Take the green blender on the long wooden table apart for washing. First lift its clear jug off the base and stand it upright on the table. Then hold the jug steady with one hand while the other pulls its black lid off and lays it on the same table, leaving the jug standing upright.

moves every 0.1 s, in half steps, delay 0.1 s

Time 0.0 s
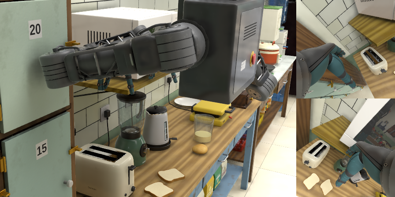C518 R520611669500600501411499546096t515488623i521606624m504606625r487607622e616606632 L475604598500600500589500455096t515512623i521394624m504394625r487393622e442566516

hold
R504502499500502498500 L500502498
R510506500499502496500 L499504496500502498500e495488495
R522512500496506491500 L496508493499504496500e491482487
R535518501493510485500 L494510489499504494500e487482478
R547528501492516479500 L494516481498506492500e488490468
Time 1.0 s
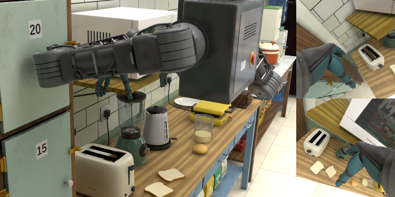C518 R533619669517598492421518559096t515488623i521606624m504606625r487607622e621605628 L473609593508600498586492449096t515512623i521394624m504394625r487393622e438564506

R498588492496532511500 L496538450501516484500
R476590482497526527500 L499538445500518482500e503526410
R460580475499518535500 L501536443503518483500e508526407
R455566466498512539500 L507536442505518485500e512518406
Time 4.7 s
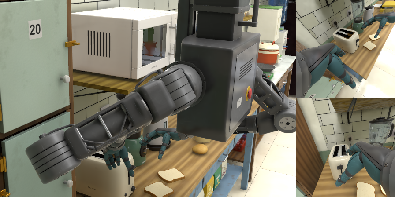C518 R509680632439572468436479574096t515488623i521606624m504606625r487607622e634627597 L483668563534594504550485415096t515512623i521394624m504394625r487393622e448604455

hold
hold
hold
hold
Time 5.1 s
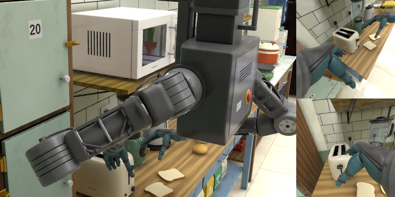C518 R509680632439572468436479574096t515488623i521606624m504606625r487607622e634628596 L483668563534594504550485415096t515512623i521394624m504394625r487393622e448605455

B500499500
B500493500
B500483500
B500472500
B500462500
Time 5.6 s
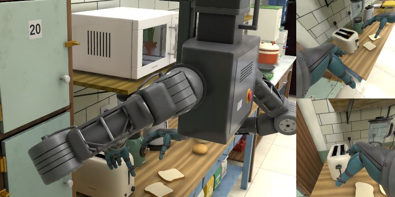C518 R510680635439572468436479574096t515488623i521606624m504606625r487607622e636628599 L485668567534594504550485415096t515512623i521394624m504394625r487393622e449605458

B500454500
B500446500
B500438500
B500432500
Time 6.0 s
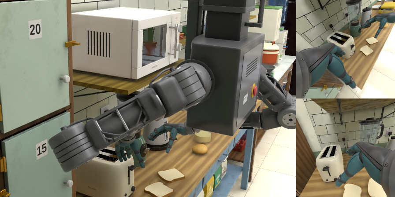C518 R519680652439572468436479574096t515488623i521606624m504606625r487607622e643628614 L493668584534594504550485415096t515512623i521394624m504394625r487393622e457605473

B500429500
B500427500
B500425500
B500425500
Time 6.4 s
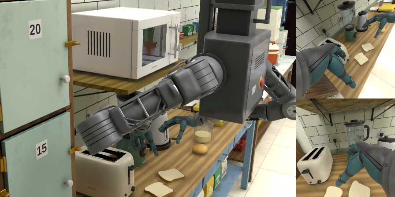C518 R532680678439572468436479574096t515488623i521606624m504606625r487607622e656628639 L507668609534594504550485415096t515512623i521394624m504394625r487393622e470605498

B500427500
B500431500
B500435500
B499441500
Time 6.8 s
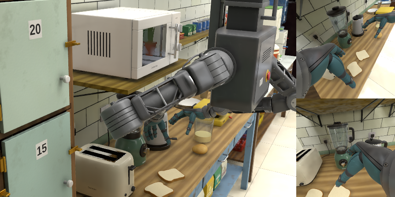C518 R545680704439572468436479574096t515488623i521606624m504606625r487607622e669628665 L520668635534594504550486415096t515512623i521394624m504394625r487393622e483605524

B499449500
B500458500
B501467500
B500476500
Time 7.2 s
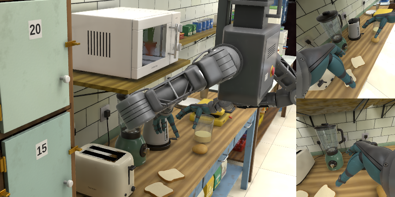C518 R554680721439572468436479574096t515488623i521606624m504606625r487607622e679628684 L529668653534594504550486415096t515512623i521394624m504394625r487393622e493606543

B500487500
hold
hold
hold
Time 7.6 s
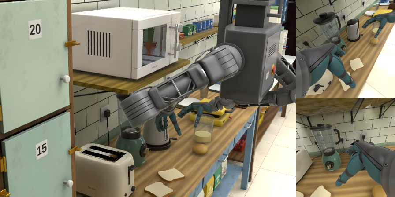C518 R556680726439572468436479574096t515488623i521606624m504606625r487607622e682628690 L531668657534594504550486415096t515512623i521394624m504394625r487393622e496606549

hold
hold
hold
hold
Rt505503501i500503499
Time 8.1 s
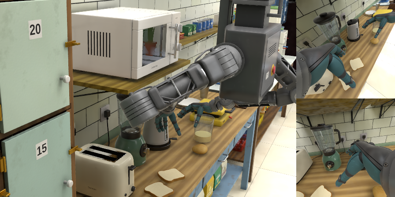C518 R556680725439572468436479574096t515488623i521606624m504606625r487607622e682628690 L531668657534594504550485415096t515512623i521394624m504394625r487393622e496605549

Rt534524502i501513494m500508499r500503499
Rt557554489i503522488m500522495r499512496
Rt553580469i505532477m500535486r497525488
Rt516589453i505526479m500532484r496528484
